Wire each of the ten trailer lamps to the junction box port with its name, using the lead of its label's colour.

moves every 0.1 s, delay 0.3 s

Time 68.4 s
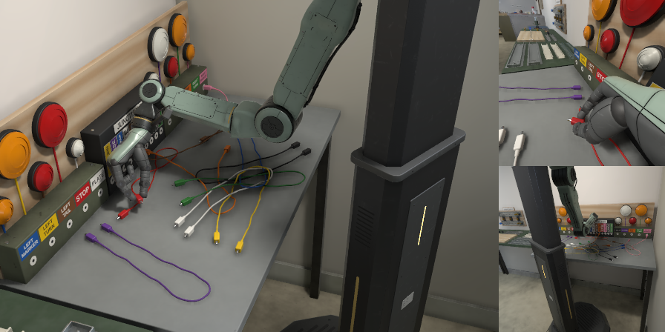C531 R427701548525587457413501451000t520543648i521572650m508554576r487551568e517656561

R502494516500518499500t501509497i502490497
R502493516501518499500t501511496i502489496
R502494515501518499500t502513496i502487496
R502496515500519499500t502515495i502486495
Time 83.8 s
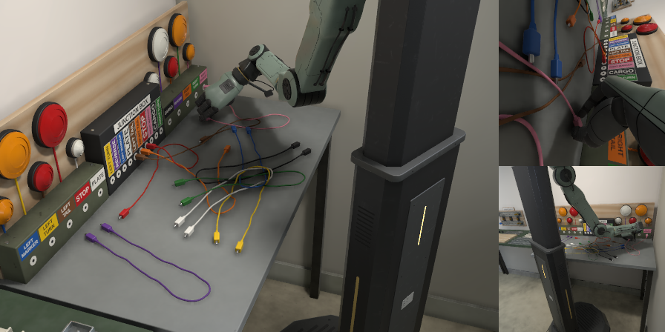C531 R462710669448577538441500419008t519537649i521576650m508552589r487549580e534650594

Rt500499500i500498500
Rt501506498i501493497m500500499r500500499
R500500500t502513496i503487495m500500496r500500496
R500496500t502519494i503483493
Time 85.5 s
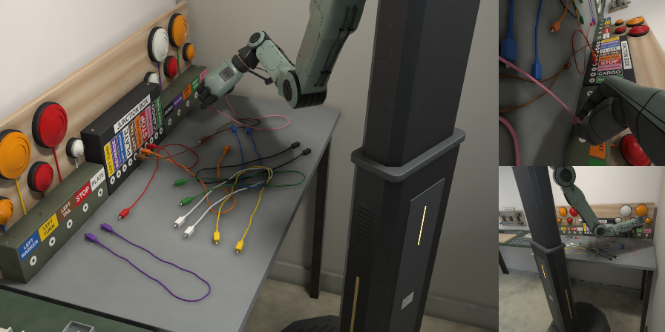C531 R462699669448577538441500419000t519542648i522568650m508553577r487551568e535651593

R486495468499496501500
R482494460499496501500
R479495455499495501500t504518494
R478497453498495501500
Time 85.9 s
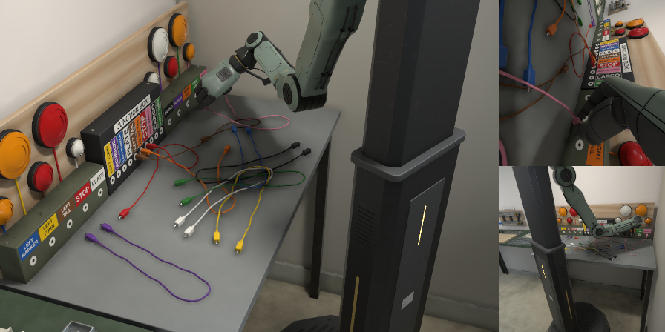C531 R459698664448577537442500418001t519542648i522569650m508554576r487552568e534652590

R479500453498495501500
R480500453499494501500
R482501452498494502500
R484502454498495502500
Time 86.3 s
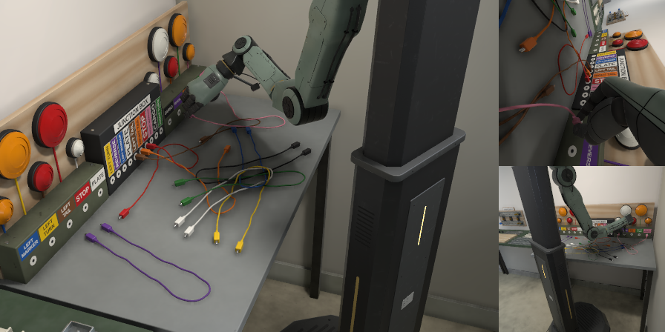C531 R450696645445577532448498415001t519542648i522569650m508554576r487552568e534656579

R486505459498495501500
R487507469499496501500
R488509480499498501500
R491509491
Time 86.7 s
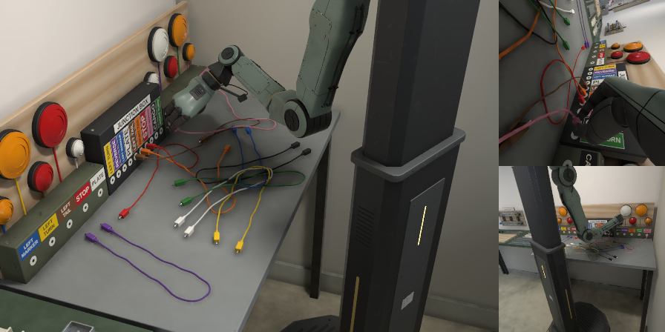C531 R441696624441576526455496411001t519542648i522569650m508554576r487552568e535659569

R494508498
R497504500500499500500
hold
hold
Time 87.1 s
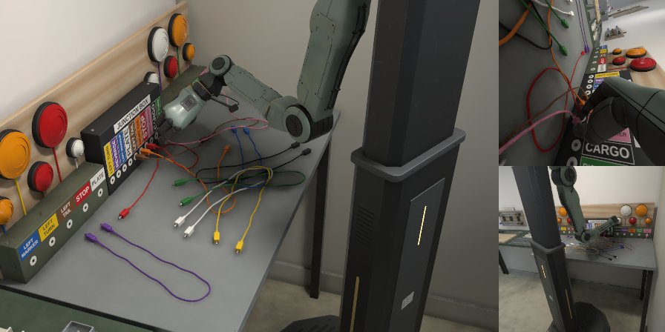C531 R435700615440576523458495409001t519542648i522569650m508554576r487552568e535660566

hold
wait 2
R498500501500497500500
R496501503499494500500
R494501504499494500500
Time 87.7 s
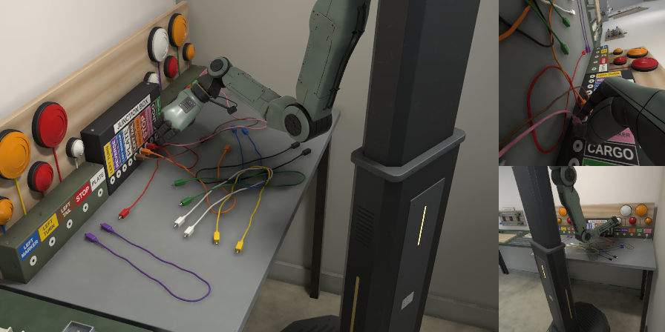C531 R434701615440576523459495409001t519542648i522569650m508554576r487552568e534659567

R494500503500495500500
R494500502
R495500501
R496500501
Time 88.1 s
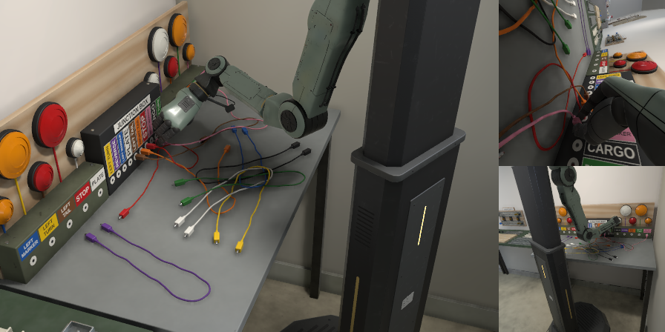C531 R433701616438576518465494407001t519542648i522569650m508554576r487552568e531658570

R495500501
R495501502
hold
hold
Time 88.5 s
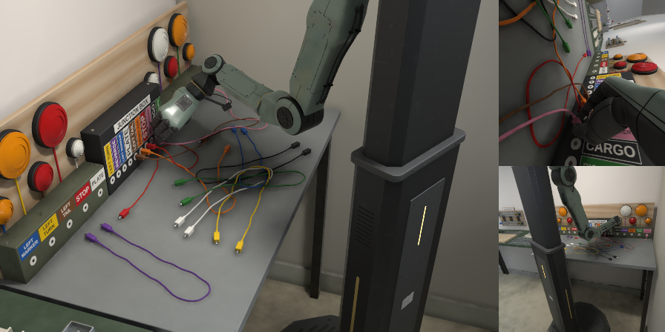C531 R431701616438576517467494406001t520542648i522568650m508554576r487552568e529657572

R496500502t503520493i503482493
R495500502t504521492i504481492
R494501502i504480492
R494501502t503521493i503480492
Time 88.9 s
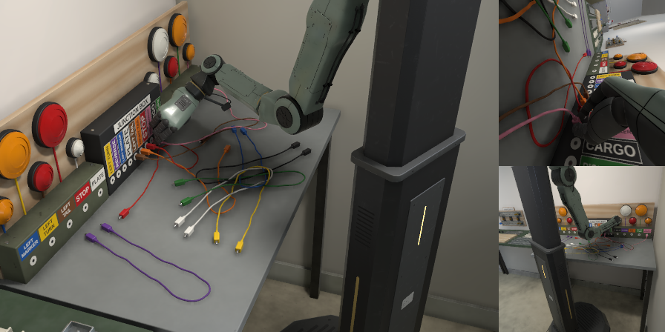C531 R431701616438576517467494406001t520542648i522568650m508554576r487552568e529657573

R493501502
R493501503
R492501504
R492501504
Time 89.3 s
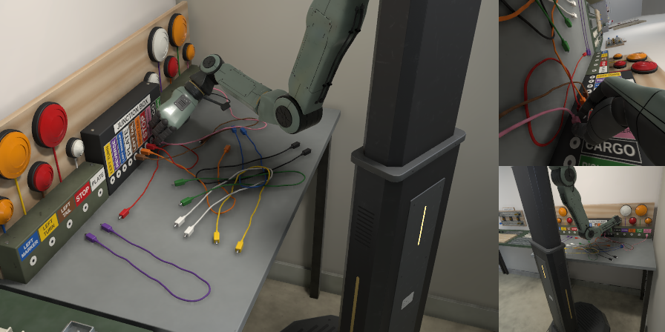C531 R430701617438576517467494406000t522542648i523569650m508554576r487552568e529657573

R492501504
R492501504
hold
hold
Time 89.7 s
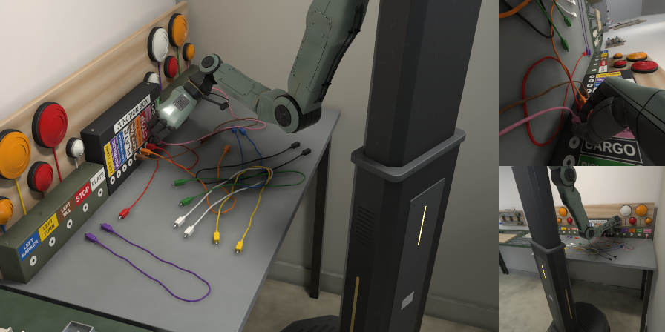C531 R429701617438577517467494406000t522542648i522568650m508554576r487552568e528657574

Rt500521492
R496501503t500518494i503483494
R500500501t500516495i503485495
R502500500t500508498i501492498
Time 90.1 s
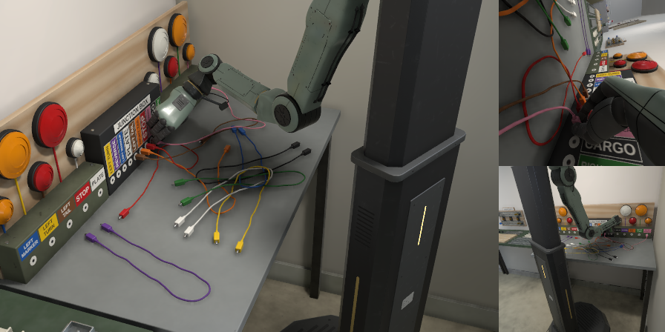C531 R429701617438577516467494406000t522542648i522568650m508554576r487552568e527657574

R501500499t501500500i500499500
R501499500t501500500i499500500
R501498500t501500499
R501496500t501500499i500500499
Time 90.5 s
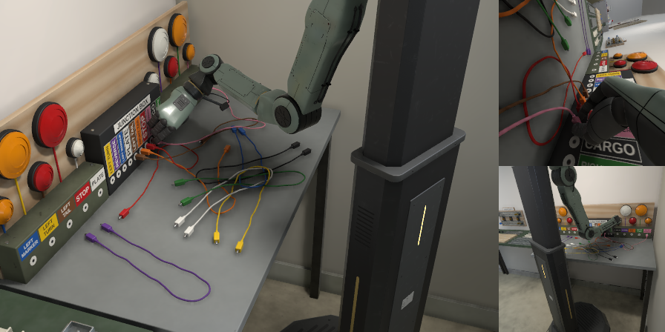C531 R430701617438576517467494406001t520541648i522569650m508554576r487552568e528657573

R501494500t501499500i500501499
R502492499t501499500
R504493499t500499500
R508492497t499497500i499505500m500499506r500498505
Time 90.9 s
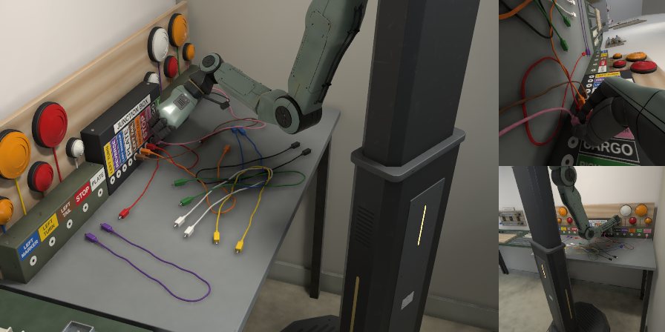C531 R430700617438576517467494406004t522539648i522570650m508554576r487552568e529657573

R512488494t498497500i499506500m500499505r500499506
R514486488500501500500m500499509r500499506
R514487480m500501505r500499506
R508492470500502500500m500502504r500499506
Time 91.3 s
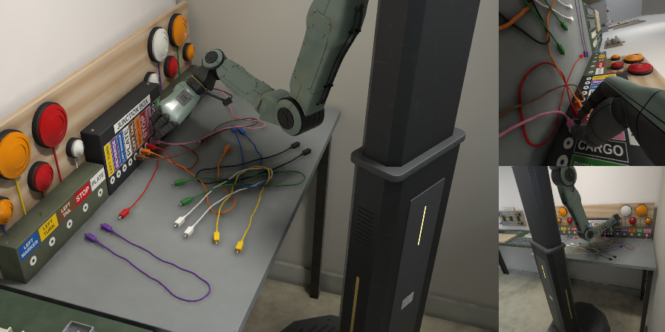C531 R433696616438576517467494406007t521537648i521574650m508553579r487550570e530658572

R499497460500504500500m500500503r500499505
R491501454501505499500m500500502
R488503452501505500500m499500502
R487504451500505500500m499500502
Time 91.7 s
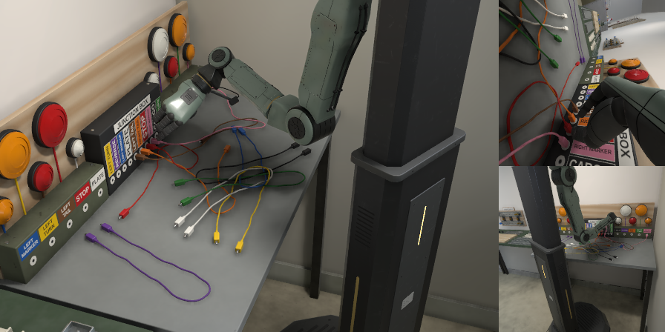C531 R437691605438576519464494407011t520536648i521577650m508554585r487549578e536660564

R487503451500505500500
R487503451501505501500m500499501
R487504451501505501500m500499501
R486503451500505500500
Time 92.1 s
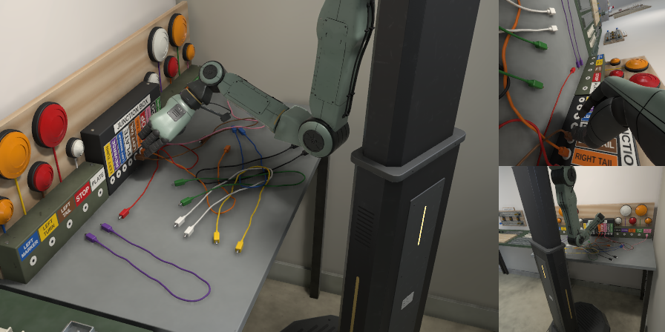C531 R431693584442577525456496410010t520536648i521577650m508553588r487549580e543662553

R486503451500504500500
R486504451500504500500
R486504451500505500500
R486504450500505500500
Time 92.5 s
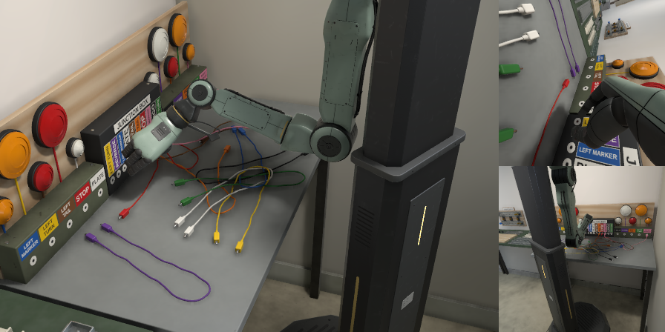C531 R424694563444577531449498414010t520536648i521577650m508552589r487549580e549662549

R486505450500504500500
R487505453500504501500
R488505459500504500500
R491504468500503500500
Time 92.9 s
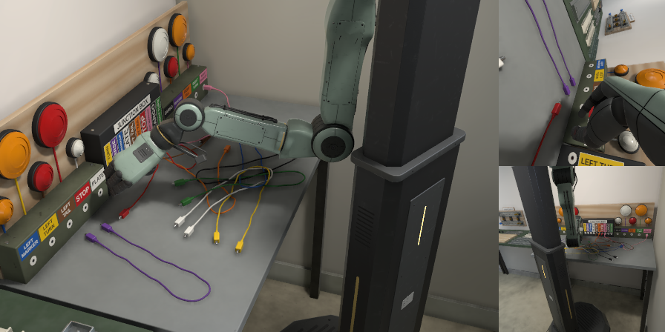C531 R418696542447577536442499418010t520536648i521577650m508552589r487549580e548662549

R494503479500502500500
R497502489
R499500496
R500500499
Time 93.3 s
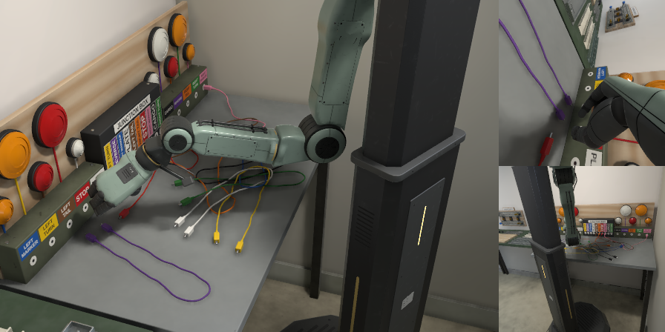C531 R413698526450577540438500422010t520536648i521577650m508552589r487549580e541662547

hold
hold
R500505500500499500500
R501511500
R502517500500498500500
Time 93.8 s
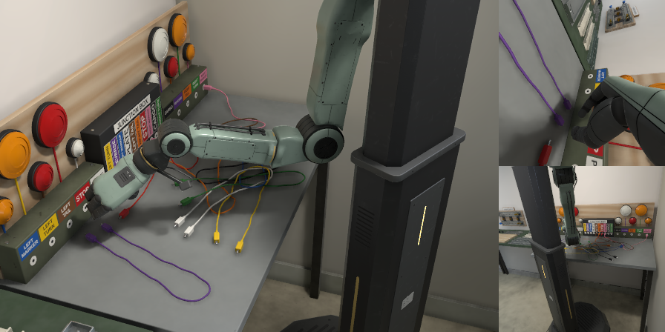C531 R412698524450577540437500422010t520536648i521577650m508552589r487549580e540662546

R502520500500497500500
R502519500
R501515500
R500510500
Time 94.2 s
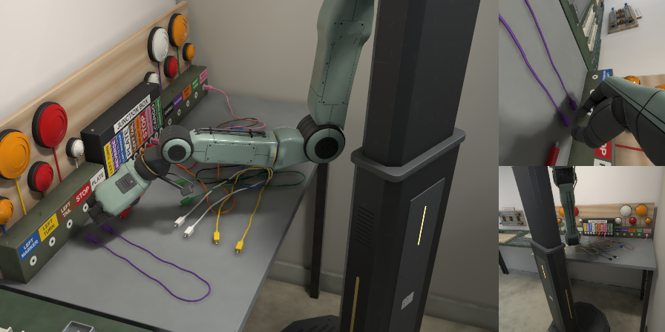C531 R412704524449577539439500421010t520536648i521577650m508552589r487549580e541662547

R500507500
R500504500
hold
Rt500502500i500498500r500500499
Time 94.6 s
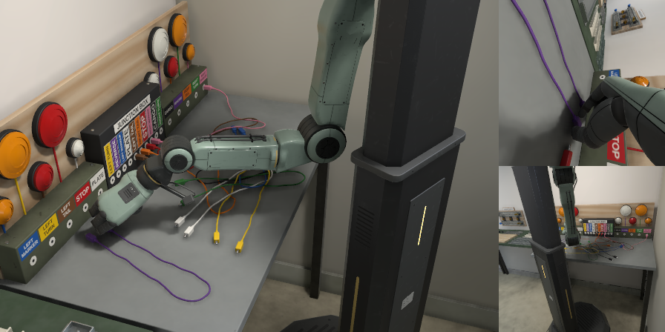C531 R413709524449577538440500420010t520536648i521577650m508552589r487549580e541662547

Rt500507498i501493498m500500497r500500497
Rt501512497i502488497m500500496r500500496
R500500500t501515496i502485496m500500496
R501499500m500500496r500500497
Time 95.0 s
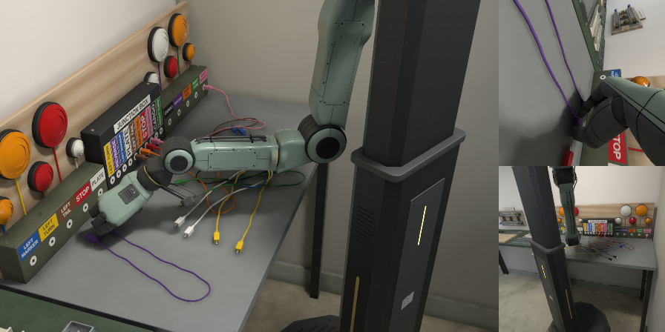C531 R413710524448577538440499420009t520537648i521577650m508552589r487549579e541662547

Rt501508498i502491497m500500496r500500497
Rt501503500i501496499m500500496r500500497
Rt500502500i500498500m500500496r500501497
Rm500500496r500501497
